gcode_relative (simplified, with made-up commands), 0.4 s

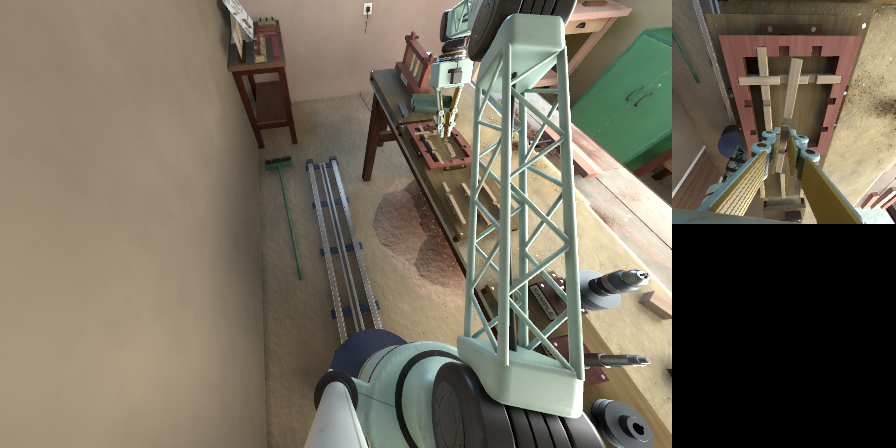R 958 49 84, -37 -27 -89, 37 -92 13, 14. Base. Camera 44 230 688, 49 16 -86, 31 -95 0

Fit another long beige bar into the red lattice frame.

G91 G1 X8.2 Y3.5 Z-21.4 A0.1 B-0.1 C5.3 S0.0
